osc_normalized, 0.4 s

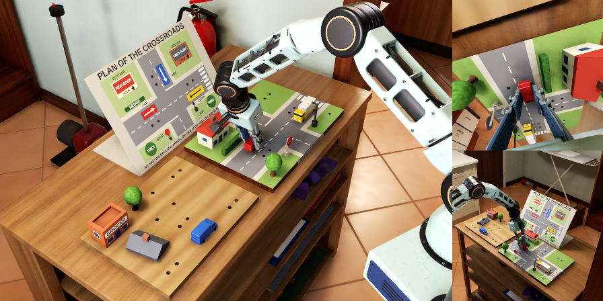R 638 90 50, 16 -34 -93, 90 43 0, 26. Camera -303 675 985, 66 -35 -66, -48 -88 -2

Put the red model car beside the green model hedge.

[-0.001, 0.001, -0.051, 0.000, 0.000, 0.000, 0.98]
